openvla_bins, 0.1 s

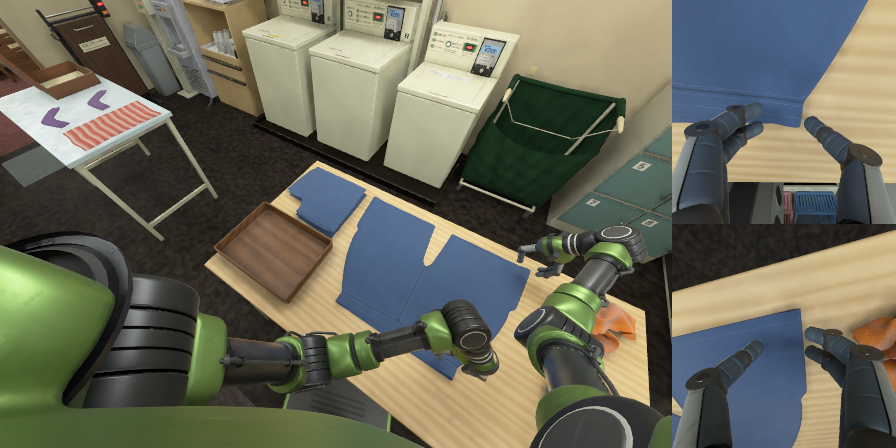R 654 139 801, 1 57 82, 74 54 -39, 45, tips 0 -31 145, 12 31 146, -12 31 146. L 319 369 644, 1 58 82, 78 51 -37, 45, tips 0 31 146, 12 -30 147, -12 -30 147. Base. Head 14 54. Camera 1604, -1 -58 -82

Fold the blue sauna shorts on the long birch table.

128 132 134 128 128 128 90 128 128 128 128 128 128 128 128 128 129 131 133 128 126 128 92 128 128 128 128 128 128 128 128 128 128 128 128 128 128
